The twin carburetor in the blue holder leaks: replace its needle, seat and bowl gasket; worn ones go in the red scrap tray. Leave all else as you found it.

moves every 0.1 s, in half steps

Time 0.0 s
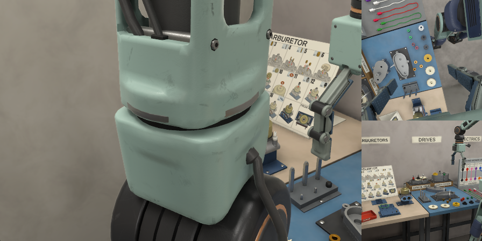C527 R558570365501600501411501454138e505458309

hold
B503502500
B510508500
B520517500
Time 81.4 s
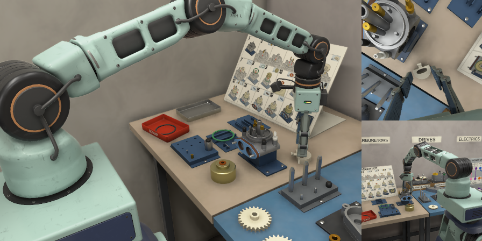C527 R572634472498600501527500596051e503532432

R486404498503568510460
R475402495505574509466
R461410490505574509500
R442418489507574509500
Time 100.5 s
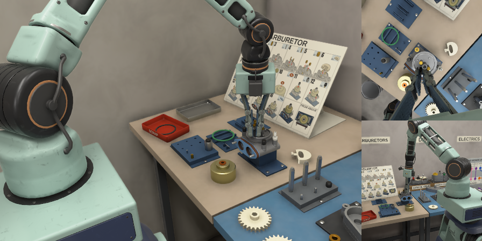C527 R538618466502600510599500484007e473493436

R500488498500510500500
R500488498502502500500
R500488500502488500500
R502488500502476500500
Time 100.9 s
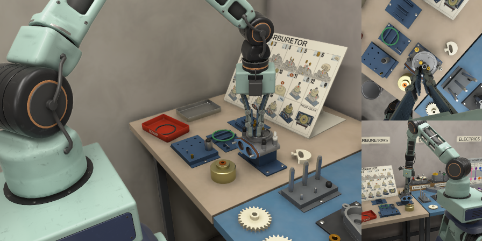C527 R538618466501600510599500488007e473493436

R502488500502474500500
R500488500502480500500
hold
hold
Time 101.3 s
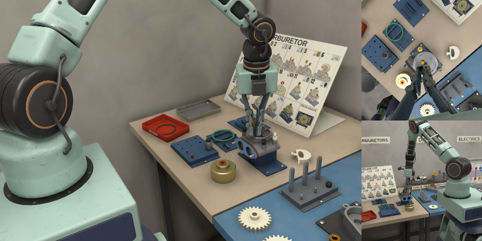C527 R538618466500599510600500499007e474493434

R500494502
R500500502500498500504
hold
hold
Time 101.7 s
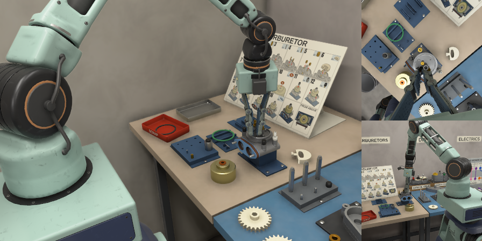C527 R538617466500599510600500500011e474493435

R498508500500502502500
R498510502500504502489
R498508502500504500500
hold
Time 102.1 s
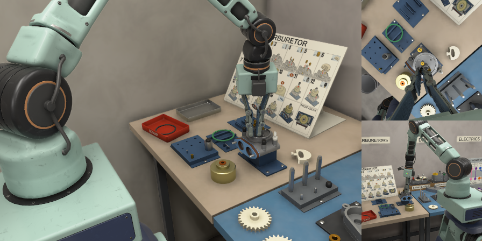C527 R538618467500599511600500498008e475493435

hold
hold
hold
hold
hold
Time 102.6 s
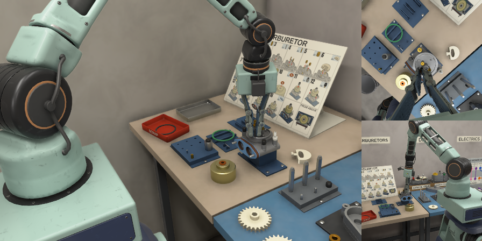C527 R538618467500599511600500497007e474493435

R500496496500510500500
R499490492500522500500
R499488492500524500500
R499488494500518502500
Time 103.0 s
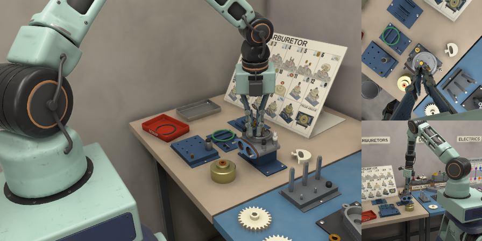C527 R538618466502599511599500486007e473493435

hold
hold
R500488496500492500500
R502486496500478500500
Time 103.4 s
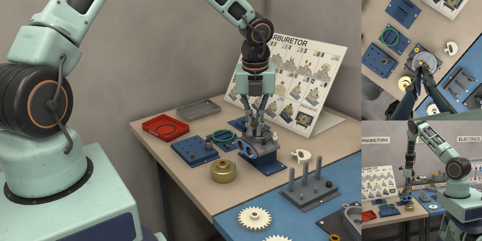C527 R538618466501599511599500486007e473493435

R502486496500476500500
R502486496500480500500
hold
hold
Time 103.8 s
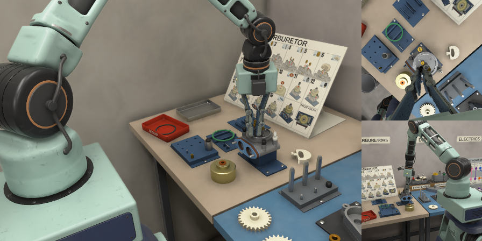C527 R538618466500600510600500499007e474493435

R500488498502512500500
R500488498502524500500
R500488498500524500500
R500488498500518500500
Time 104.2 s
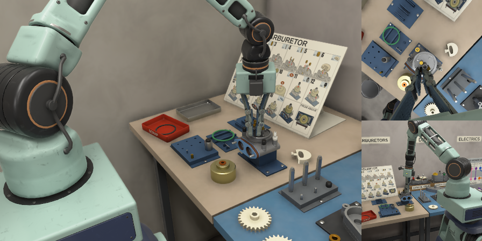C527 R538618466501599510599500486007e473493436

R500488498500510500500
hold
R500488498502490500500
R502488500502478500500
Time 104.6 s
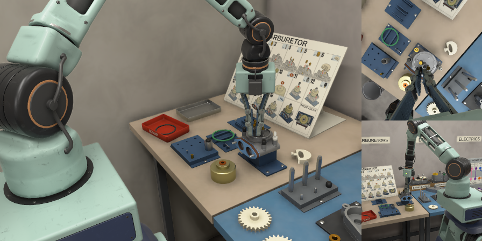C527 R538618466501600510599500486007e473493436

R502488500502476500500
R500488500502480500500
hold
hold
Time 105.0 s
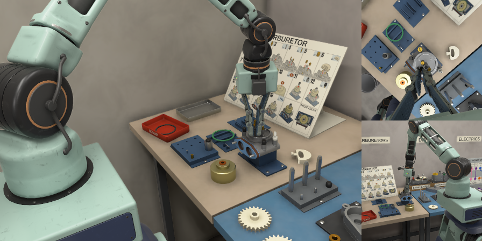C527 R538617466500599510600500499007e474493435

R500488498500512500500
R500488498500526500500
R500488498500526500500
R500488498500520498500e492494499
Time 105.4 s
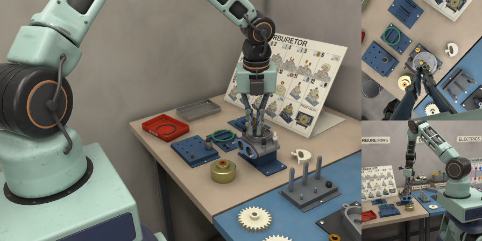C527 R538617466501599511599501486007e473493435

hold
hold
R500488498498490500500
R500488500500478500500
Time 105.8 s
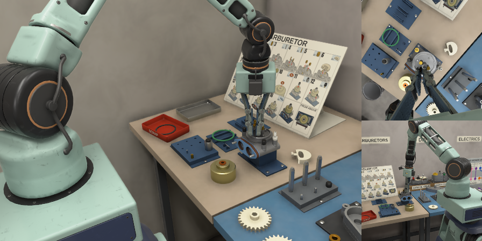C527 R538617466501599510599501486007e473493435

R500486500500476498500
R500486500502480498500
R500486500502488500500
hold
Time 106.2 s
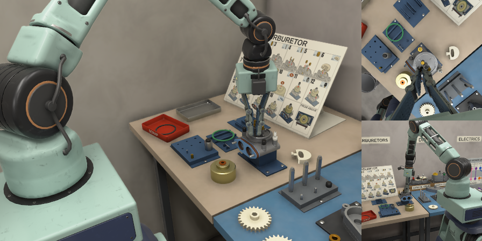C527 R538617466500599510600500499007e474492434

hold
R500494500
R500500502500500500510
R500500502500500500504
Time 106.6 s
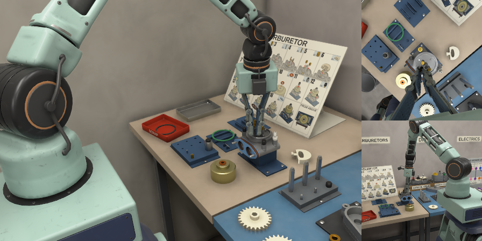C527 R538617466500599510600500500007e475493434

R500502502
R498508500500502500500
R496514502500504502500
hold
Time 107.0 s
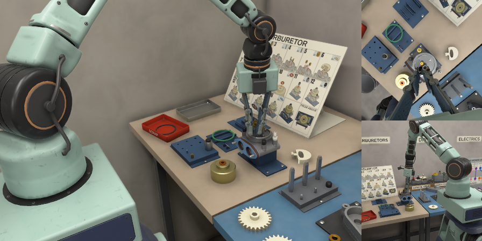C527 R539617466501599511600500498016e475493434

hold
hold
R496508502500500500495
R496508502500500500495
